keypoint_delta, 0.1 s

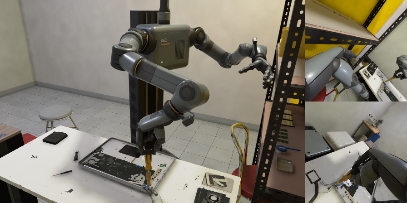R -11 410 607, -8 100 2, -99 -8 13, 7, tips 16 30 123, 25 61 126, 6 45 63, -14 43 56. L 449 288 1006, -76 38 -52, -60 -12 79, 96, tips 17 13 122, 29 -106 124, 6 -107 125, -18 -107 121. Camera 582, 0 38 92, 100 -1 0

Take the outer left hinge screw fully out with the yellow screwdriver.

R500500500493499502506500500t504517495i498481493m500500501r500500500 L500500500
